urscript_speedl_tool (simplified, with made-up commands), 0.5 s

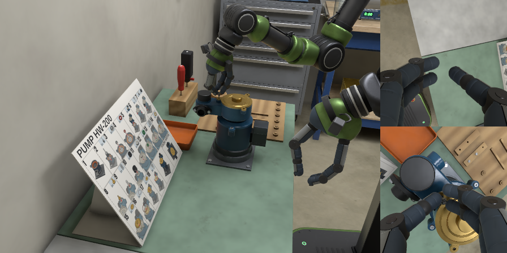R 96 511 1069, 3 95 30, 77 -21 61, 2, tips 0 -11 146, 12 7 146, -12 9 146. L 234 447 569, -36 91 -23, -83 -20 51, 13, tips 0 15 145, 12 -14 147, -12 -15 147. Base. Camera 740, 1 52 85, 100 -2 0

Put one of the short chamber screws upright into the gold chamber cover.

right: speedl(in_tool([-0.003, 0.002, 0.012, 0.08, 0.06, 0.03]), a=5)
right: rq_move(254)
right: set_thumb([0.000, 0.000, 0.000])
right: set_index([0.000, 0.000, 0.000])
right: set_middle([0.000, 0.000, 0.000])
left: speedl(in_tool([0.000, 0.000, 0.000, 0.00, 0.00, 0.00]), a=5)
left: rq_move(230)
left: set_thumb([0.000, 0.000, 0.000])
left: set_index([0.000, 0.000, 0.000])
left: set_middle([0.000, 0.000, 0.000])
set_base([0.000, 0.000, 0.000])
